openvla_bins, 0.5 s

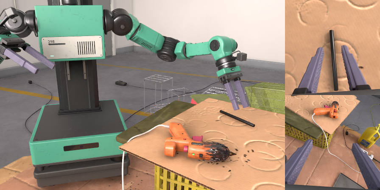R -284 -80 752, 83 56 -2, -18 24 -96, 80. L 343 37 925, 27 95 -16, -86 17 -48, 36. Camera 752, 0 -95 -32

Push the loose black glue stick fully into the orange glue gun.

128 128 128 128 128 128 255 142 163 115 128 128 128 114
